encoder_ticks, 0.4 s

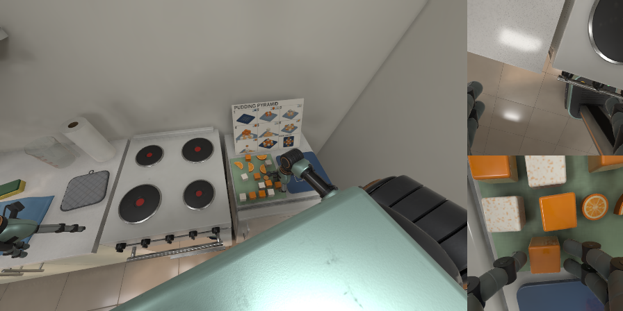R joints -13 33 102 32 -87 25, 354 -392 40, 0 0 -100, 95 -31 0, 38, tips 0 -28 145, 12 27 146, -12 27 147. L joints 4 59 107 61 -102 105, 419 457 244, 0 0 -100, 0 -100 0, 126, tips 0 75 145, 12 -74 147, -12 -74 147. Torso joints 888. Base. Head -24 54. Camera 120 -29 791, 54 -24 -81, -41 -91 0
1899,2420,3204,2409,1063,2328,38,0,-28,145,12,27,146,-12,27,147,2090,2723,3269,2748,885,3245,126,0,75,145,12,-74,147,-12,-74,147,888,0,0,2048,1775,2659

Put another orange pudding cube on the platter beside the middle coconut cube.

1900,2420,3204,2409,1063,2328,26,0,-21,145,12,20,146,-12,20,147,2090,2723,3269,2748,885,3245,126,0,75,145,12,-74,147,-12,-74,147,888,0,0,2048,1775,2659
